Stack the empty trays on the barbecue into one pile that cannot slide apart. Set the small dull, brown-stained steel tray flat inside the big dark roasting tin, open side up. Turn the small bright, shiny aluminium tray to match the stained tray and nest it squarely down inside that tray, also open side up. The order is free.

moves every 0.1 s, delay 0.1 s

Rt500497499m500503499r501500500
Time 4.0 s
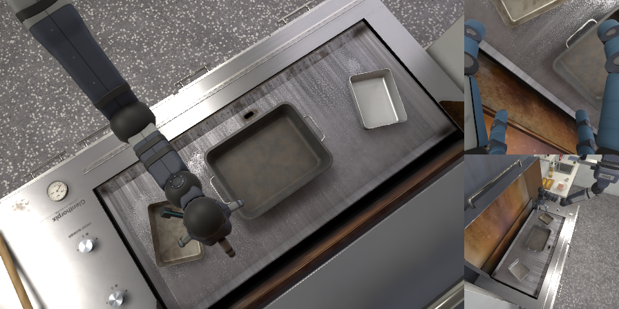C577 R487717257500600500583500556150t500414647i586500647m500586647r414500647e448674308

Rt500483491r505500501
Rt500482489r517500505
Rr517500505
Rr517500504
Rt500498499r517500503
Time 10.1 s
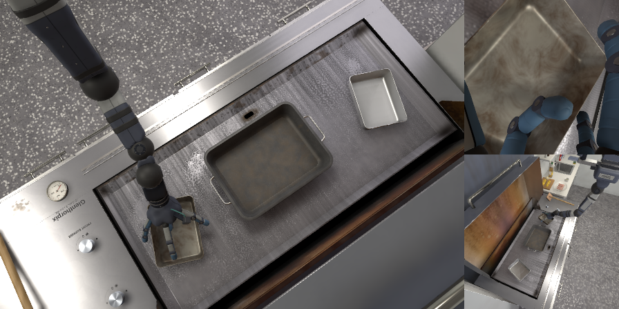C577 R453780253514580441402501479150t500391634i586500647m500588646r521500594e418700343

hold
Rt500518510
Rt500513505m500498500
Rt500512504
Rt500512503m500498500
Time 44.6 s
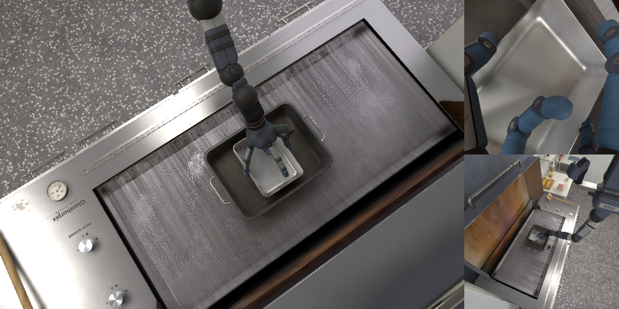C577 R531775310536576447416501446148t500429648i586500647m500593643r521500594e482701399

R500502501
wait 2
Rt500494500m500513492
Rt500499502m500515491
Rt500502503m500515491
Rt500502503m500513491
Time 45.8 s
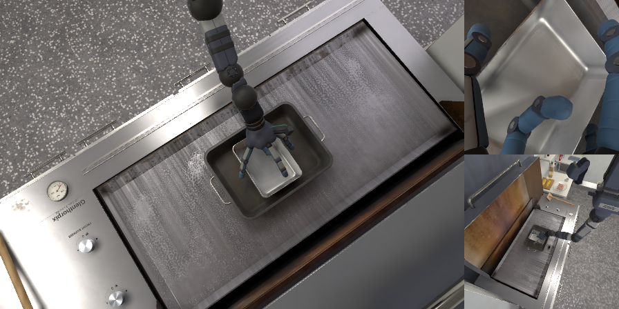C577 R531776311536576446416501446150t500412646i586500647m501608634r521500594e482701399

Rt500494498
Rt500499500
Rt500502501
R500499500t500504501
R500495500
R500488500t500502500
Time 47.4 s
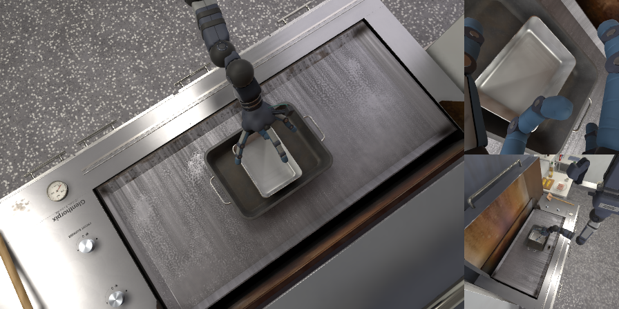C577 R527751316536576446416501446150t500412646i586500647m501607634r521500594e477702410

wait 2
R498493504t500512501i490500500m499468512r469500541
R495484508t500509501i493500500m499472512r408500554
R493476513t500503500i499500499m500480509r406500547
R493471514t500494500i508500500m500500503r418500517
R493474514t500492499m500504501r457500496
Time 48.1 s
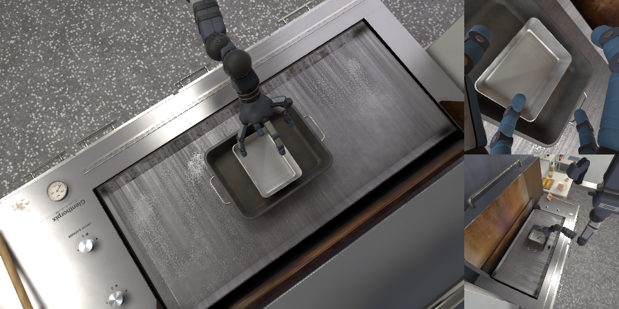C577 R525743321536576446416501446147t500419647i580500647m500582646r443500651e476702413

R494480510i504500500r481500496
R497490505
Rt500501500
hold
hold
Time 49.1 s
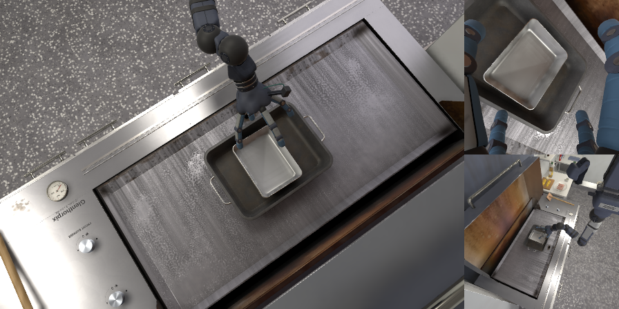C577 R523736324536576446416501446150t500414646i586500647m500586646r414500647e476702415

hold
hold
hold
hold
hold
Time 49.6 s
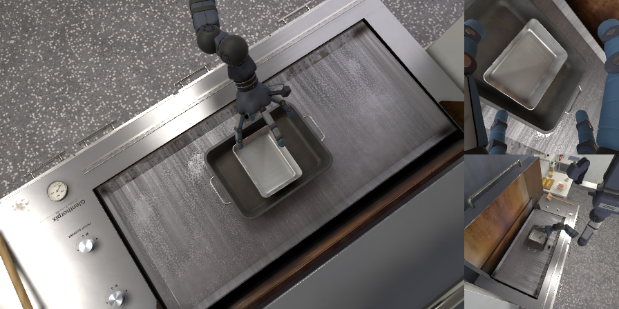C577 R523736324536576446416501446150t500414646i586500647m500586646r414500647e476702415

done
